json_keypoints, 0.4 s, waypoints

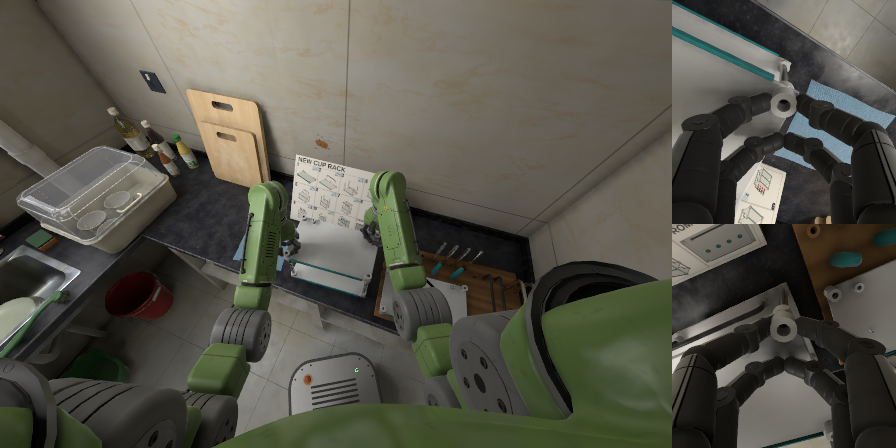R 495 -213 194, 0 0 -100, -74 -67 1, 15, tips 18 -15 146, 18 16 146, -18 6 143, -18 -6 143. L 502 96 196, -1 0 -100, 3 100 0, 15, tips 18 15 146, 18 -16 146, -18 -6 142, -18 6 142. Base. Camera 106 -12 865, 57 -9 -81, -16 -99 0
{"right": {"points": [495.1, -212.3, 314.3, 507.6, -201.1, 194.2, 481.5, -224.6, 194.4], "thumb": [18.3, -15.4, 146.3], "index": [18.4, 15.8, 146.5], "middle": [-18.4, 6.2, 142.6], "ring": [-18.4, -6.2, 142.7]}, "left": {"points": [502.6, 95.3, 315.8, 502.5, 113.3, 195.9, 501.5, 78.2, 195.8], "thumb": [18.4, 15.0, 145.8], "index": [18.4, -16.2, 146.4], "middle": [-18.4, -6.1, 142.4], "ring": [-18.4, 6.1, 142.4]}, "base": [0.0, 0.0, 0.000]}

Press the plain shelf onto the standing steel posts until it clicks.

{"right": {"points": [495.1, -211.8, 304.7, 502.4, -205.7, 184.6, 487.1, -219.5, 184.8], "thumb": [18.4, -4.0, 141.8], "index": [18.4, 0.6, 140.6], "middle": [-18.4, 1.2, 140.5], "ring": [-18.4, -1.2, 140.7]}, "left": {"points": [502.3, 95.9, 305.1, 501.9, 106.8, 185.2, 501.3, 86.2, 185.1], "thumb": [18.4, 5.5, 142.0], "index": [18.4, 0.1, 140.0], "middle": [-18.4, -1.3, 139.8], "ring": [-18.4, 1.3, 139.8]}, "base": [0.1, 0.0, 0.000]}
